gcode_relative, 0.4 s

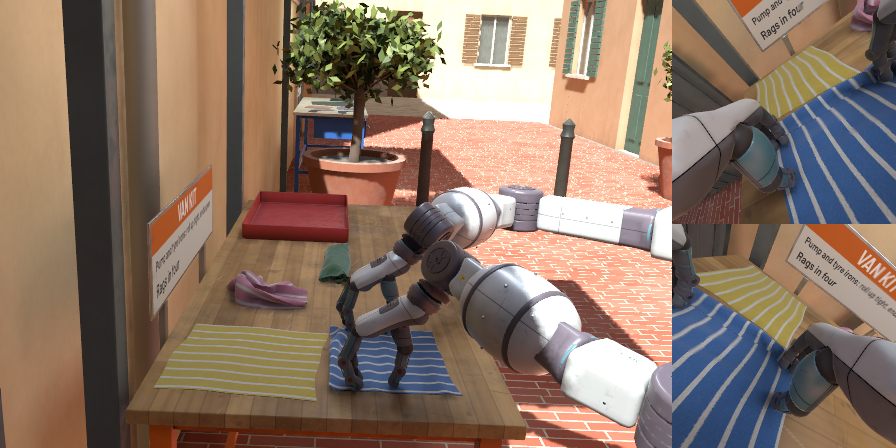R 873 -152 871, 1 0 -100, 100 1 1, 45, tips 21 25 153, 30 91 155, 6 90 154. L 870 84 871, 1 1 -100, -100 0 -1, 45, tips 21 -26 153, 30 -91 155, 6 -91 155. Base. Camera 963 1219 1459, -1 -97 -26, -100 -1 4

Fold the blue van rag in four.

T1 G91 G1 X3.0 Y-0.1 Z-0.4 A0.0 B0.0 C0.0 S13.8
T1 M100 (thumb) 1.6 22.3 -4.5
T1 M100 (index) -0.5 -14.4 -3.1
T1 M100 (middle) 0.0 -8.0 -1.8
T2 G91 G1 X3.3 Y-0.3 Z-0.3 A0.0 B0.0 C0.0 S15.2
T2 M100 (thumb) 1.1 -21.4 -4.6
T2 M100 (index) 0.0 13.5 -3.1
T2 M100 (middle) 0.0 7.2 -2.6
